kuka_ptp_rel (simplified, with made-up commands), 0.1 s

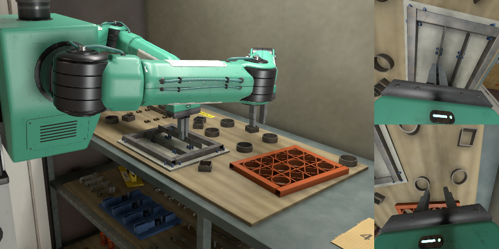R joints 85 9 -88 58 -95 88 -49, 730 -32 961, -1 0 -100, 99 13 -1, 36. L joints 88 31 -102 109 -96 78 -3, 516 89 915, 0 0 -100, -99 -13 0, 4. Torso joints 660. Base. Camera -190 -1064 1422, 50 80 -33, 85 -53 1

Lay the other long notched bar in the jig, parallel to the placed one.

L: PTP_REL {A1 -0.20, A2 -0.01, A3 -0.11, A4 -0.08, A5 -0.22, A6 -0.16, A7 -0.01}
L: GRIP(0.5)
